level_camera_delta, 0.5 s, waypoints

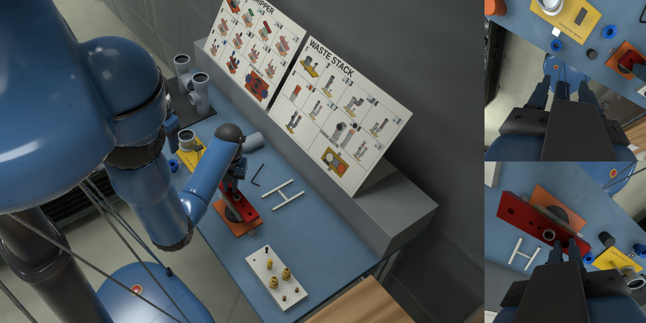R -38 1097 817, 0 100 0, -98 0 18, 16. L -234 1002 910, 0 100 0, 81 0 -59, 57. Base. Camera 1204, 0 77 64, 100 0 0

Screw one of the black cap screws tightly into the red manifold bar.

R500501500500424500500 B500500500
